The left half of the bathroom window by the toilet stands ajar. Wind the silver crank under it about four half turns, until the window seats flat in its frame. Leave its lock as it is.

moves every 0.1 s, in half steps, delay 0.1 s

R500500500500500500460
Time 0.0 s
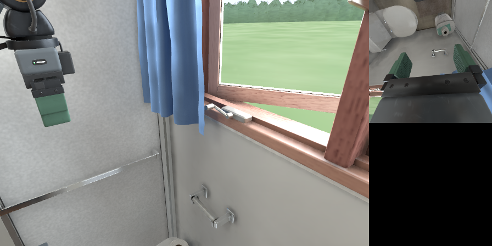C525 R444539344499600500446500584094e386530297

R505504502501498497460
R513508506503496492460
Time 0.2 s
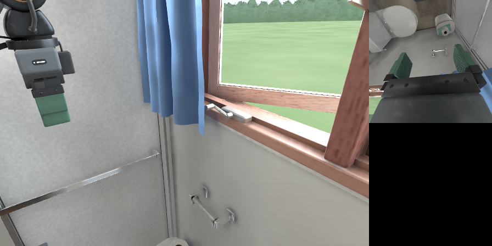C525 R444539344500600500446500584094e386530297

R528516511504492483500
R543524515507488474500
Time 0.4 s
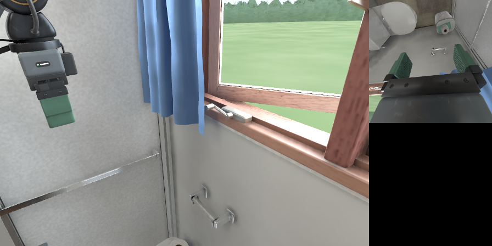C525 R446540344503600501445501583092e385531297

R556530521508482465460
R564532526506476457460
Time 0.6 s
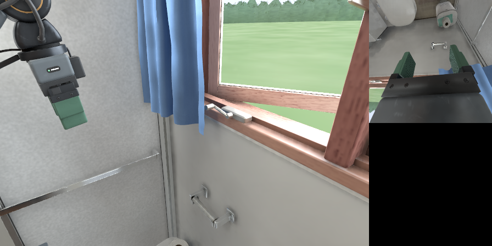C525 R451543346514599504441505580074e385531296

R567532529505472453466
R567532529503472454500
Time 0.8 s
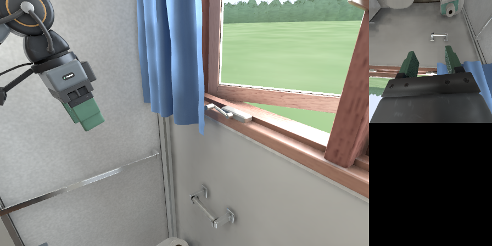C525 R458547349529595508435513575056e383531295

R569530528501470454500
R568528531499468453500
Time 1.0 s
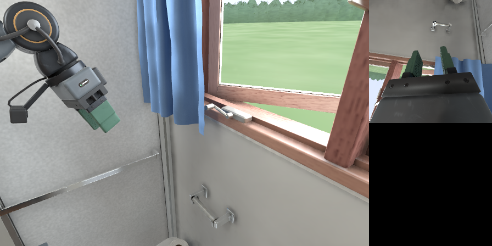C525 R465550352543589512430524568038e382532293

R566524532497468454500
R564522531495468455500
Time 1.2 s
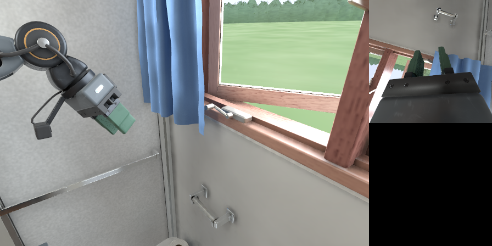C525 R471553355552584516428533561035e381532293

R564520531493470455500
R563518533491470454500
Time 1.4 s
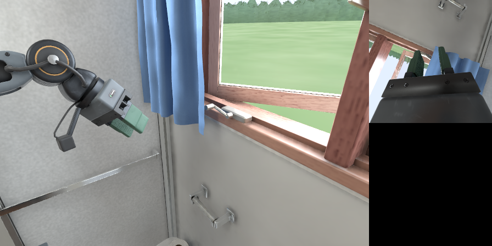C525 R479556359565572523428549550035e381532293

R563516533491468454500
R561514534489468457500
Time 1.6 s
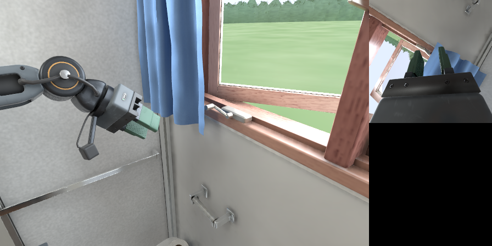C525 R484557361572565526431559543035e382531294

R558510533489468457500
R557510536489468457500
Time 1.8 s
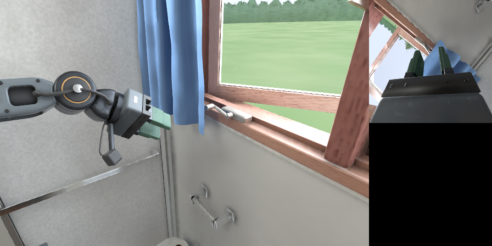C525 R491559365577554533437570532035e384531296

R556510534489468457500
R557506536489468457500
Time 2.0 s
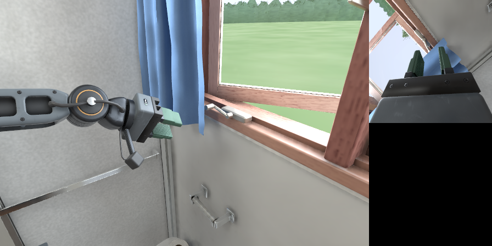C525 R498560370581541542448583520035e387530299

R554504534492468458500
R553502535492468458500
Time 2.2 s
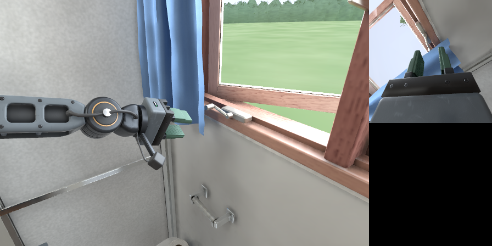C525 R504561373581530550459591511035e391529303

R547500533495470459500
R544498530496472463500
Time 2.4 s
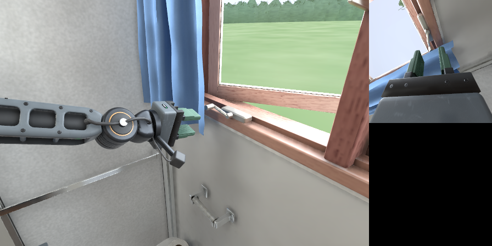C525 R509561377578520559472596504035e397529306

R538498526498476467500
R530498522499480470500
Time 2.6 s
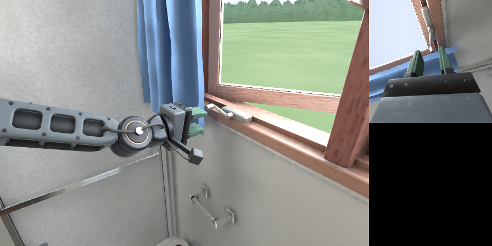C525 R514561380574511567485599501035e403529309

R522498517500484478500
R515498511500490485500
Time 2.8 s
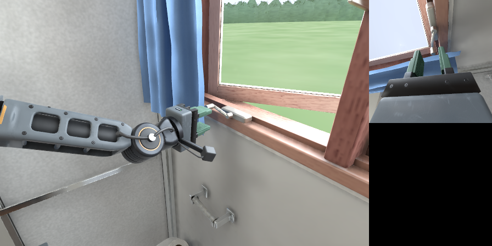C525 R516561382571505570493600500035e408530312

R507498506501494491500
hold
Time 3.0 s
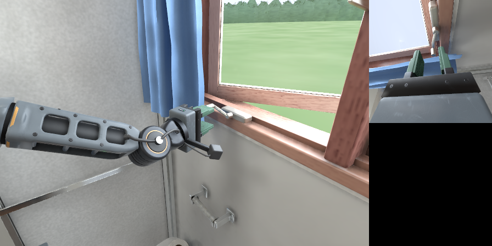C525 R518561383568500574499600500035e411531313

hold
R502500499
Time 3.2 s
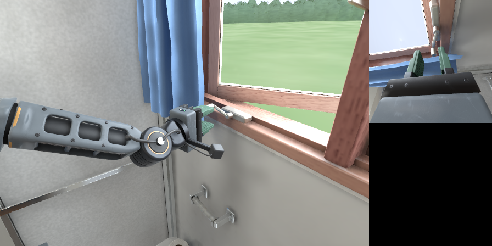C525 R518561384567500574500600500035e412531313

R509500505
R516502513
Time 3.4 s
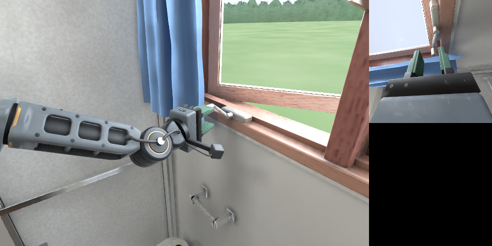C525 R519561384567500574500600500035e412531313

R522502523
R523502532
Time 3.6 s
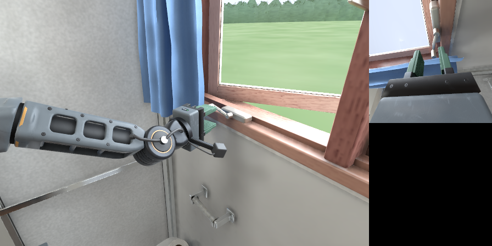C525 R520561385567500574500600500035e414531314

R517502536
R509500539
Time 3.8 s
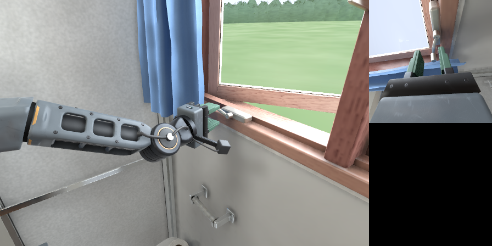C525 R523561389567500574500600500035e416532316

R501500540
R494500539
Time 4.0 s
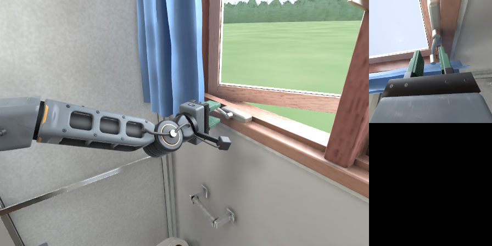C525 R524561393567500574500600500035e418533318

R489500537
R488500530
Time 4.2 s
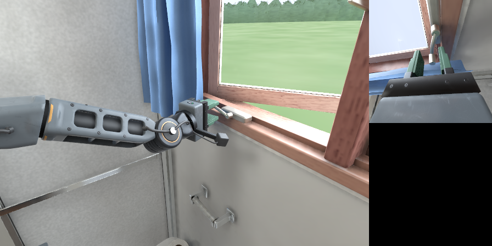C525 R523561398567500574500600500035e419534319

R489500521
R493502514
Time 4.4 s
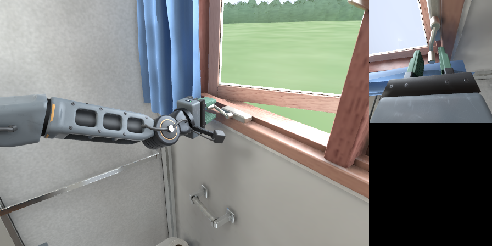C525 R522561400567500574500600500035e419534320

R496500506
R499500503
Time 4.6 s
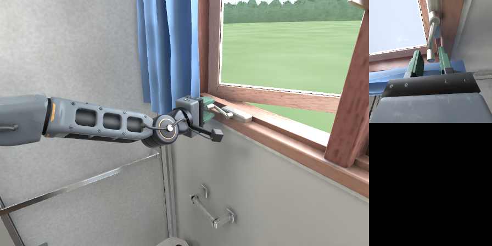C525 R521561402567500574500600500035e419534321

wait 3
R500502500500500500490
R500502500500500500490
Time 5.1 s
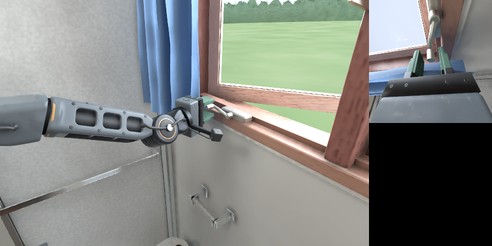C525 R521561402567500574500600500035e419534321

R500502500500500500490
R500504500
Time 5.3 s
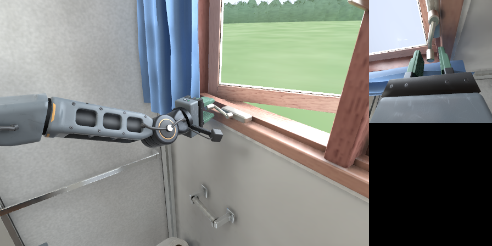C525 R521561402567500574500600500035e419534321

R498510501500500500490
R499516503500500500490
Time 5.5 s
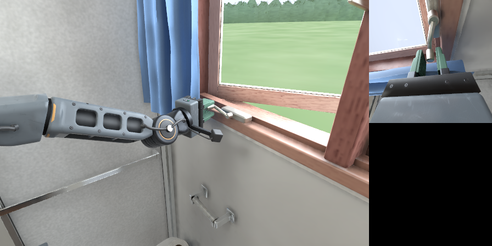C525 R521562402567500574500600500025e419534321

R499528503500500500490
R502542499500500500490
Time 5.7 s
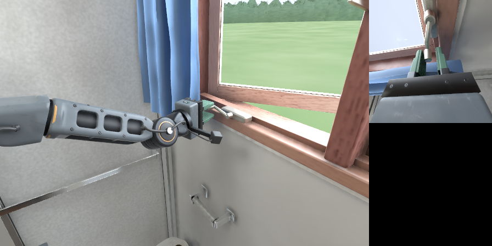C525 R521563402567500574500600500025e420534321

R510554487500500500493
R516560476
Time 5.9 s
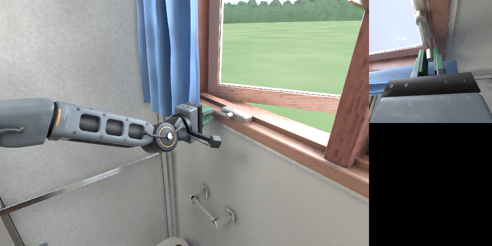C525 R520567402567500574500600500016e421535322

R527554464
R531544453
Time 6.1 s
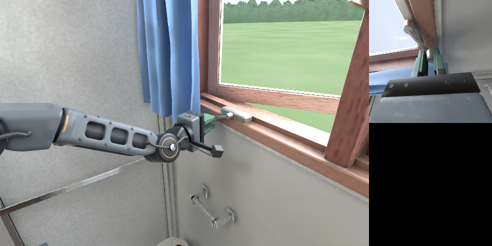C525 R522573400567500574500600500016e423536323

R539524446
R541508441
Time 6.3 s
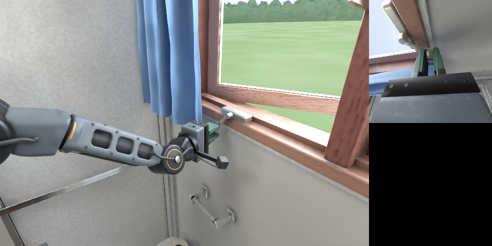C525 R525578395567500574501600500016e426537322

R541488441
R538470444
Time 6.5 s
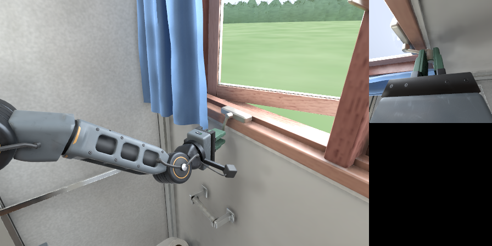C525 R529580389567500574500600500015e428537321

R533448453
R527432466
